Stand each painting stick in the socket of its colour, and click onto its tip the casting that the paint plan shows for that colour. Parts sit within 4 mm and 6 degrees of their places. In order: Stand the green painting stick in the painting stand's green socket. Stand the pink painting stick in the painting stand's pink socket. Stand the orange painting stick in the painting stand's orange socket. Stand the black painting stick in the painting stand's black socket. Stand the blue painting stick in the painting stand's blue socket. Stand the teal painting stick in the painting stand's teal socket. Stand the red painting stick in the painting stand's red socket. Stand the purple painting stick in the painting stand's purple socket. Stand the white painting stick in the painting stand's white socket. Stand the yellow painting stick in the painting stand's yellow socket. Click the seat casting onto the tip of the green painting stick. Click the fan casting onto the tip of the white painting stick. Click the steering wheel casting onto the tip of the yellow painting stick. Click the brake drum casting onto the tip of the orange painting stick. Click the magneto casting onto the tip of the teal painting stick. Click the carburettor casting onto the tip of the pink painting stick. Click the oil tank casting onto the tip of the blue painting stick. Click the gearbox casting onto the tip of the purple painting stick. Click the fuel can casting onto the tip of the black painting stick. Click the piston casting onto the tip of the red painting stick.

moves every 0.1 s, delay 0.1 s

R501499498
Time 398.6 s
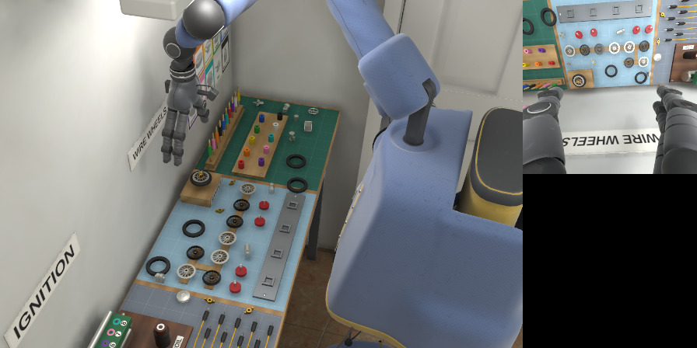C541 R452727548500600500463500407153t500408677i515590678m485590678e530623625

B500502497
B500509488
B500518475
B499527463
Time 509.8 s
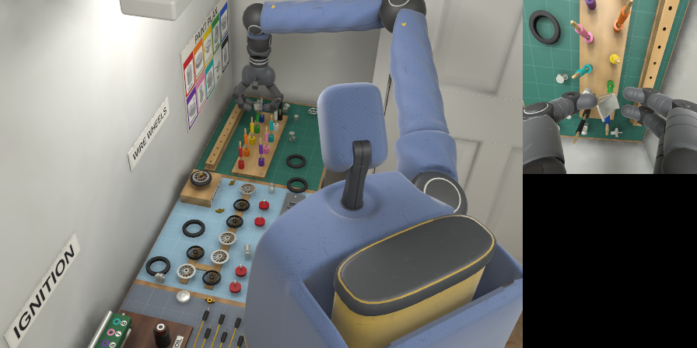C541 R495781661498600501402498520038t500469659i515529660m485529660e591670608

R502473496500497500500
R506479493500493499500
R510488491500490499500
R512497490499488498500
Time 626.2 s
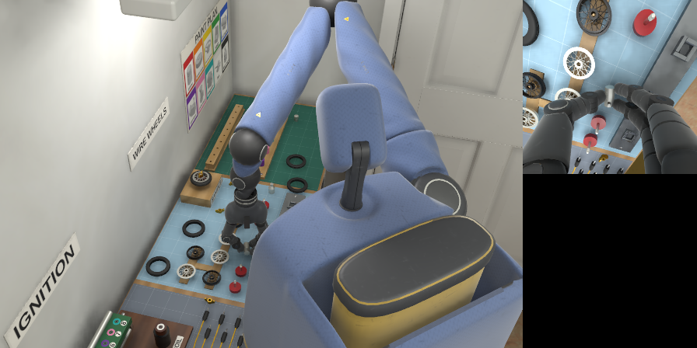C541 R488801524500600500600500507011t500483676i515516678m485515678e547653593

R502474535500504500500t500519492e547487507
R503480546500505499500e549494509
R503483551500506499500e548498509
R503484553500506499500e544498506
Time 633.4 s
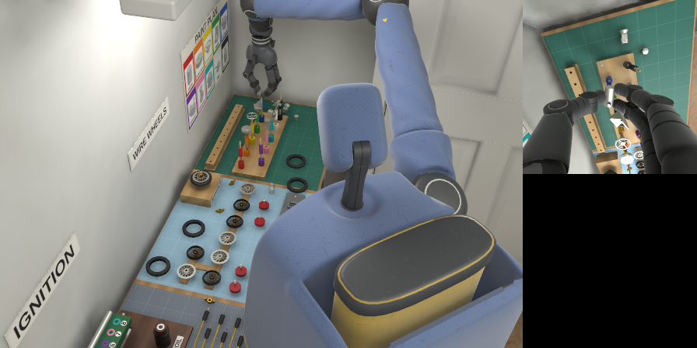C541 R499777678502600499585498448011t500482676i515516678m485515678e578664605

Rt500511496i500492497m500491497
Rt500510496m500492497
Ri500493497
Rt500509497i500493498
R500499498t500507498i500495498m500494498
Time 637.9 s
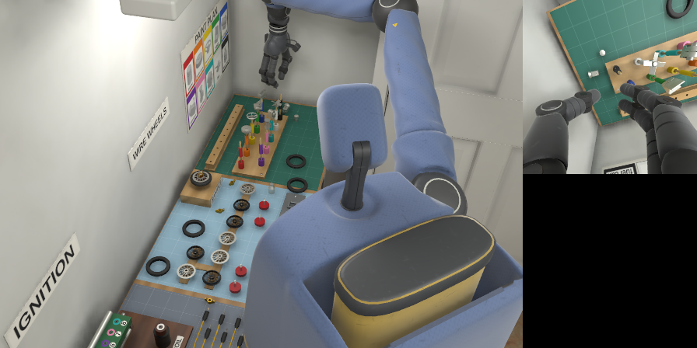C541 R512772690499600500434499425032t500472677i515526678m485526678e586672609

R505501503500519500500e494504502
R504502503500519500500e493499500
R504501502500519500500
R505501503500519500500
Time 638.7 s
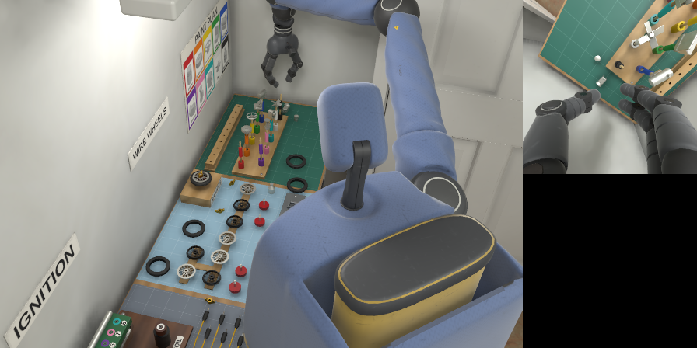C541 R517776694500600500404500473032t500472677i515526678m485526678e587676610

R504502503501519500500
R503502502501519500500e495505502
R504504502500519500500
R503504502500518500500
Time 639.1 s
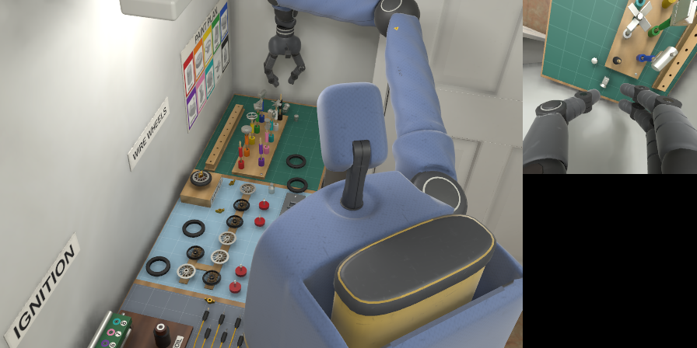C541 R519778696500600500400500505032t500472677i515526678m485526678e587676610

R503504501500518500500
R503505501500519500500
R503508501501518500500e496507503
R505522502501512500500e495509504
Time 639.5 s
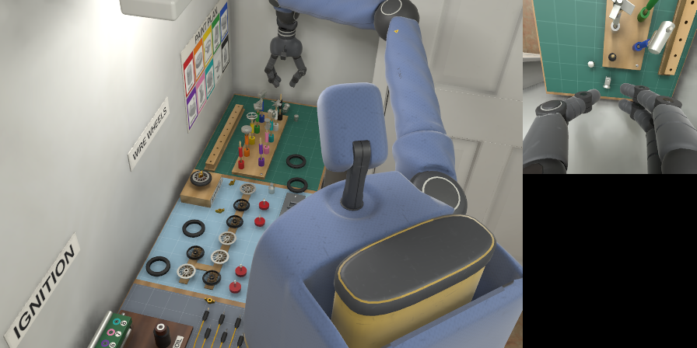C541 R520780697500600500404500529032t500472677i515526678m485526678e588679611

R506534503500505500500e496519506
R504538502500502500500e497524507
R501530500
R500514498
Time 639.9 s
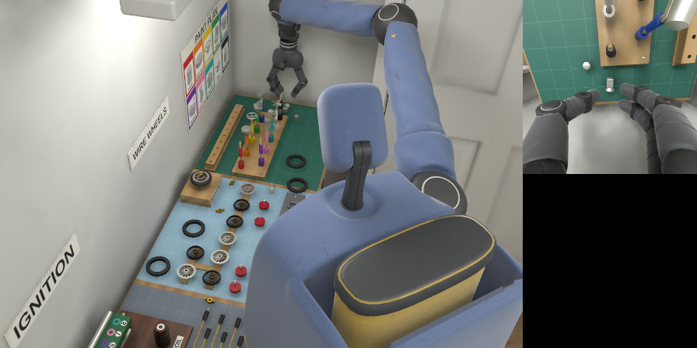C541 R521795699500600500407500537032t500472677i515526678m485527678e588685613

R500502498
hold
hold
R499508498500497500500t500501500m500499500
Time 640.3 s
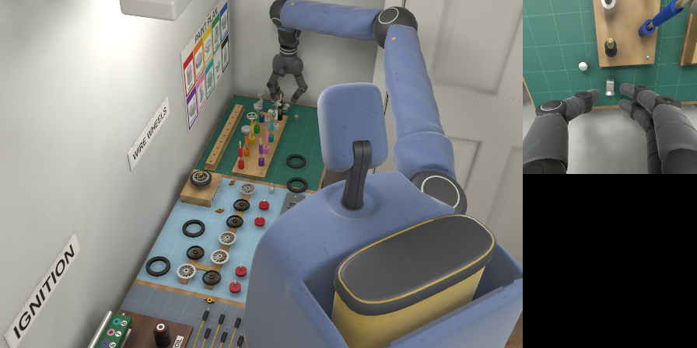C541 R522797699500600500407500537032t500472677i515526678m485527678e588686613

R499516498500496500500t500504499i500497499m500497499
R499521498500497500500t500502500i500498500m500497500
R499518498t500503499i500498499m500497499
R500511498t500500501i500499500m500499500
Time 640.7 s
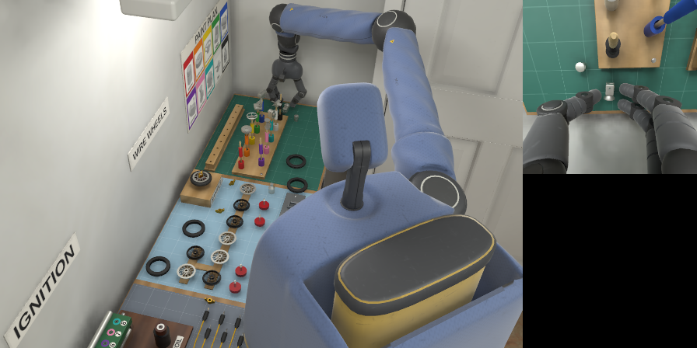C541 R521804699500600500406500533028t500475676i515524678m485524678e588691615

hold
hold
hold
Rt500506499i500497500m500496500
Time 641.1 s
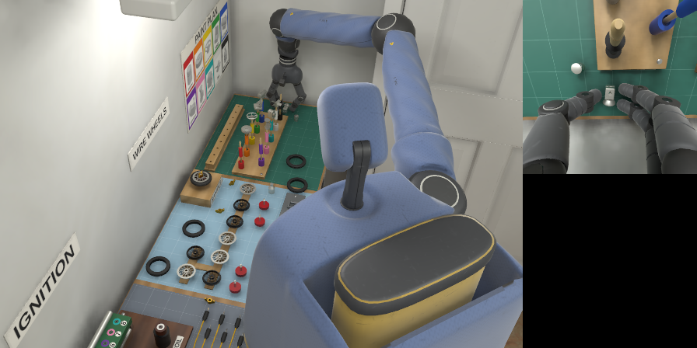C541 R521806698500600500406500533027t500474677i515524678m485524678e588691615

Rt500507499i500496500m500495500
Rm500495500
Rt500505500i500496500m500495500
Rt500499500i500496500m500499500
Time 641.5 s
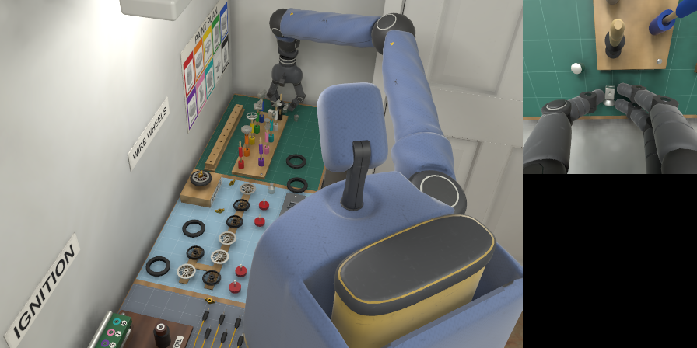C541 R521807699500600500406500533017t500480676i515520678m485519678e588691615

Rt500499500
Rt500506498i500497499m500495498
Rt500519493i500489496m500486495
Rt500529486i500481492m500478491
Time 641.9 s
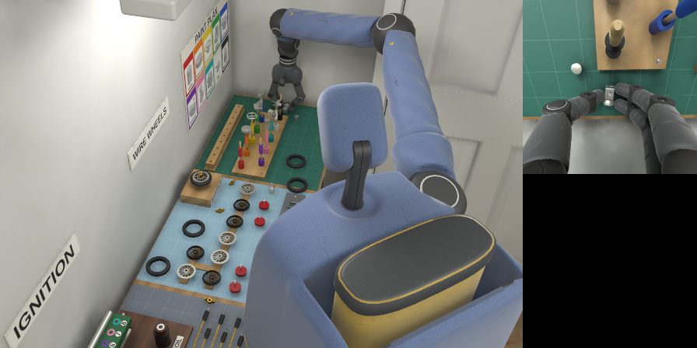C541 R521806699500600500406500533014t500481676i515517678m485518678e588691615

Ri500480491m500478490
R499496498t500523489i500481492m500479492
R499485498t500521490i500482493m500480492
R500471499t500520491i500483493m500481493
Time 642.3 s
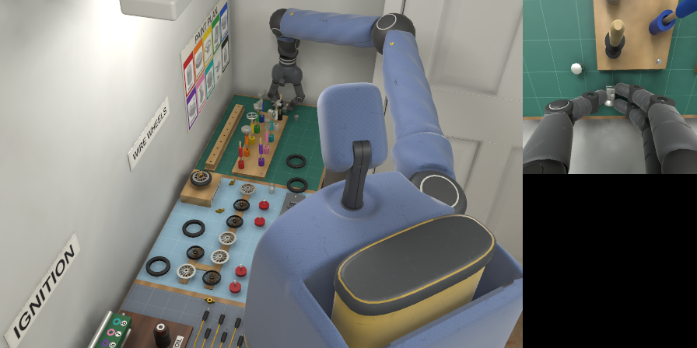C541 R521806698500600500406500533011t500484676i515517677m485518678e589690615

R500458498t500519491i500484493e494481495
R499452496t500519492i500484494m500482493e493478494
R497448490t500518492i500485494e495476493
R495449483m500483493e499475492
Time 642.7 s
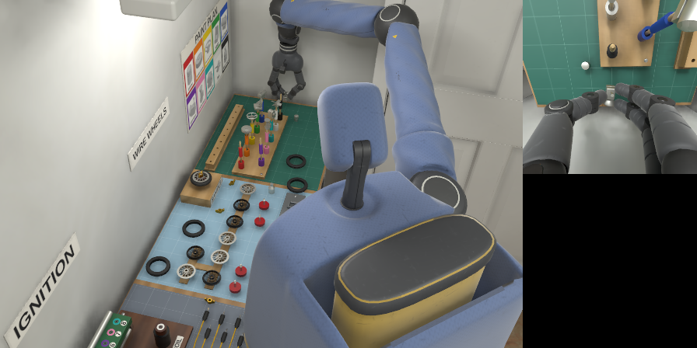C541 R521788698500600500406500533012t500484676i515517677m485518678e590679611

R492455475500495500500t500517492i500486494
R489463467500489500500t500517493m500484494
R488474458499485500500i500486495
R485482452499483501500
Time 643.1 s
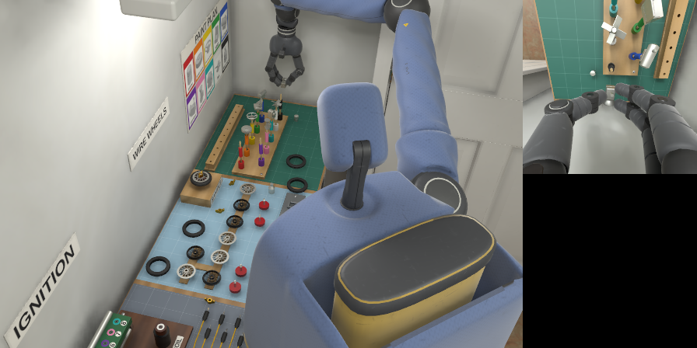C541 R517771686499600501403499523012t500484676i515517677m485518678e596668607

R484489449499483502500e517488493
R483493447499484501500
R483496446499484501500t500516493i500487495
R483496447499484501500
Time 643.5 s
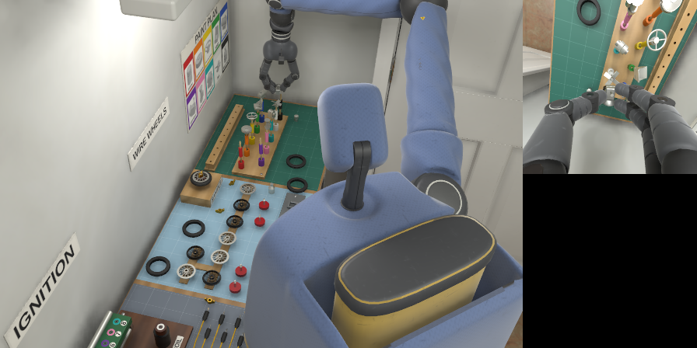C541 R511767664498600501400498498012t500484676i515517677m485518678e604662604

R484496447498484501500e508495497
R483496447498484502500m500485494e505494497
R482496446499484502500t500515493e504495497
R483497446499484501500e501497498
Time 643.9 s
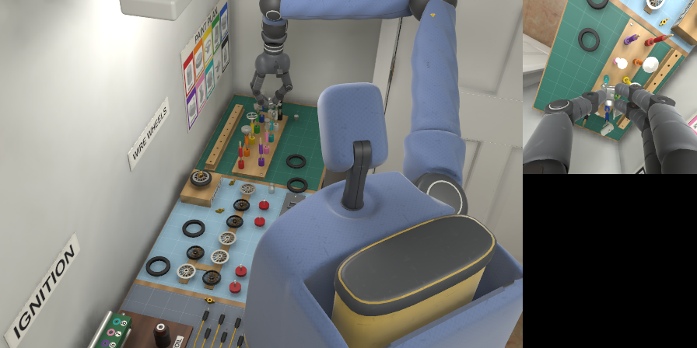C541 R504765642496600500403496475012t500483676i515517677m485518678e607658602

R484499449499484501500e499498499
R485504454499485501500e498501501
R489513468498490501500t500516493m500484494e497507504
R494520483
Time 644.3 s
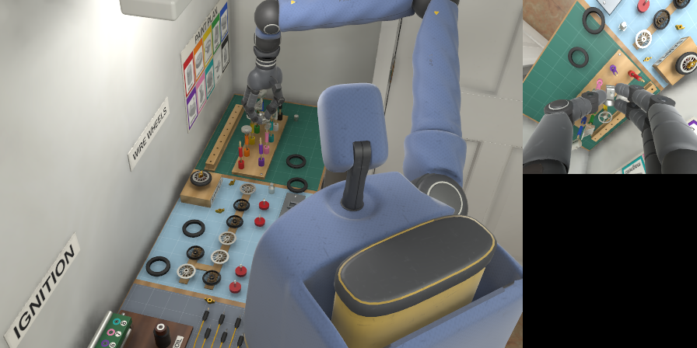C541 R498766621495600499411495454012t500483676i515517677m485518678e606658601

R498519494
R500513498
R500507499
R499504498
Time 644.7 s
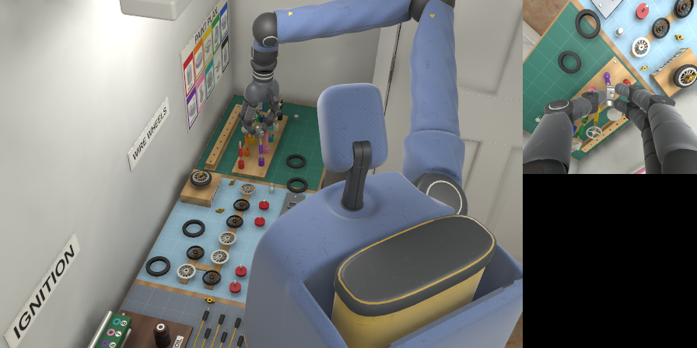C541 R497774619495600497412494453012t500483676i515517677m485518678e606661603

hold
hold
R500499499
hold
hold
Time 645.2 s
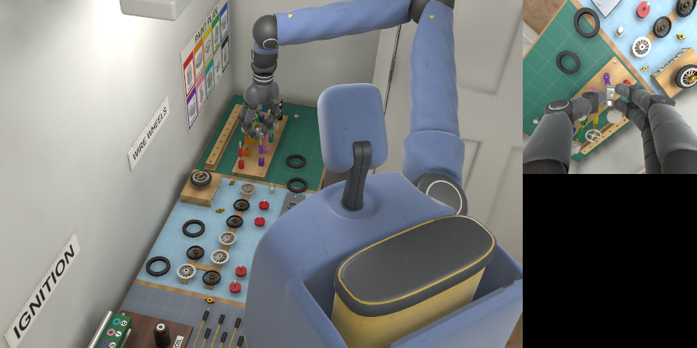C541 R497775619495600497412494453012t500483676i515517677m485518678e606662604

hold
R501499498500500501500
R502500497499500503500
R502500498
R501501499
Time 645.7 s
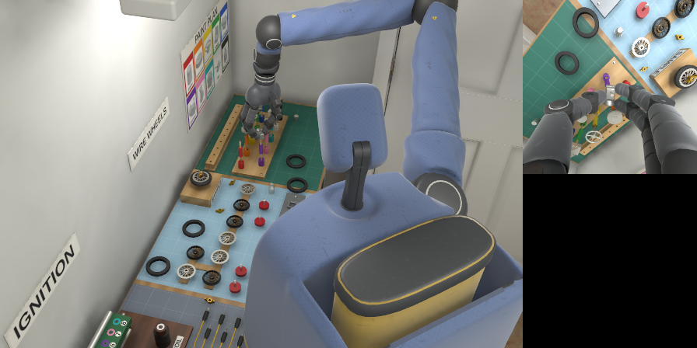C541 R498776619492600496412491453012t500483676i515517677m485518678e609664604

R499502499
R499503498
R500503498
R500503499
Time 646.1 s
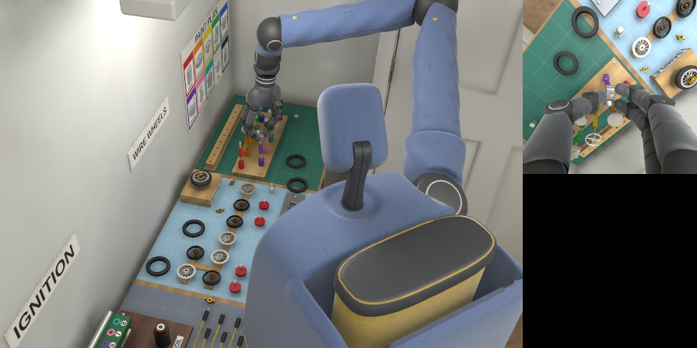C541 R498778619492600496412491453012t500483676i515517677m485518678e609665604

hold
hold
Ri500486494
hold
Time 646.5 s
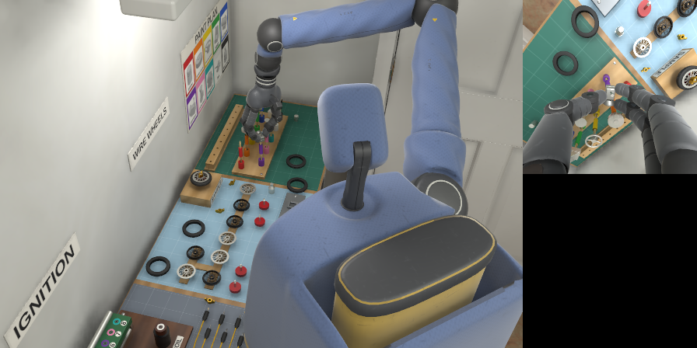C541 R498778619492600496412491453012t500484676i515517677m485518678e609665604

R500500498
R501500497
R503501497m500483493
R502504497t500517493i500486494
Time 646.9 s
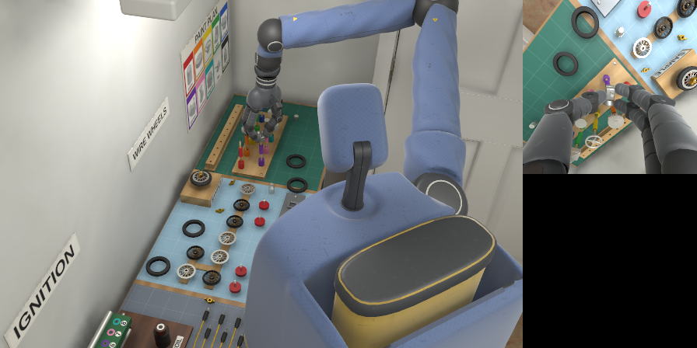C541 R498778618492600496412491453012t500484676i515517677m485518678e609665604

R501507498e499502501
R500510499e498504502
R500512499
Rt500520491i500485495m500482493
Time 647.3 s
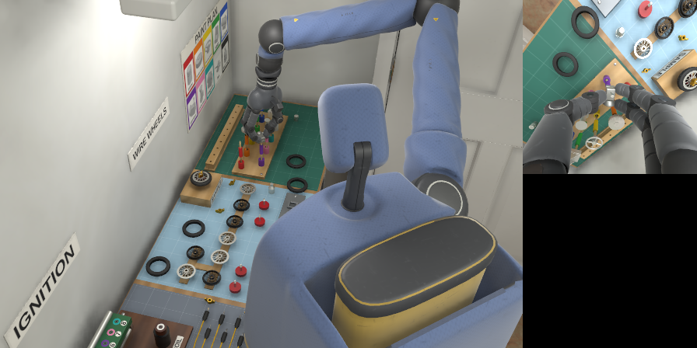C541 R498779618492600496412491453011t500484675i515517676m485518677e609665604

R501510498t500522489i500483494m500480492
R501504498t500524489i500482494m500479492
R501498498t500525488i500481493m500478491
R500492498t500525487i500480492m500477491
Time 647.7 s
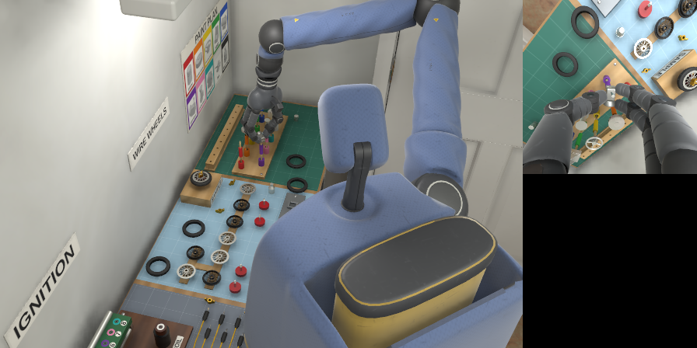C541 R499778618492600496412491453011t500484675i515518677m485518678e609665604

R500488498t500525487
R500489498t500525488m500478492
Rt500524488i500481493m500479492
hold
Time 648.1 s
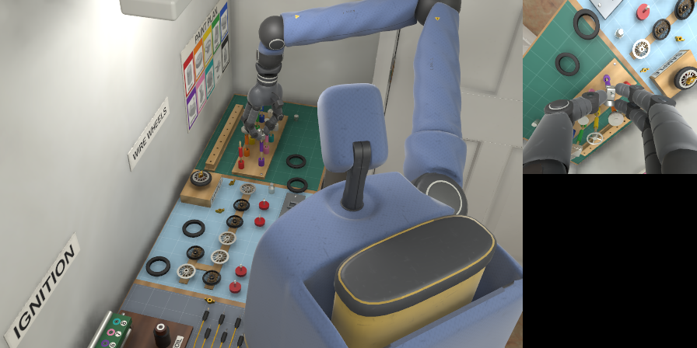C541 R499776618492600496412491453011t500484675i515517677m485518678e610663604

Rt500523489i500482493m500480492
Rt500522489i500483493
Rt500522490m500481493
R500500498501500500500t500517492i500487495m500485494
R500504497504500501500t500514494i500490496m500487495
R501507497504500501500t500512495i500491497m500489496
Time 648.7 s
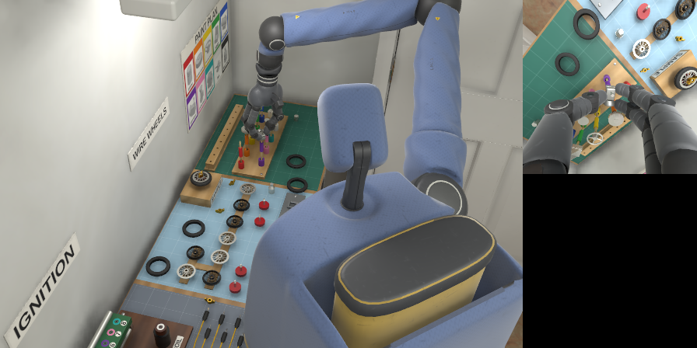C541 R499777618491600498412491453012t500484676i515518677m485518678e611664604

R501505497502500501500t500511496i500493498m500490497
R500502499t500510496m500491497
R499500499t500509497i500494498m500492498
hold
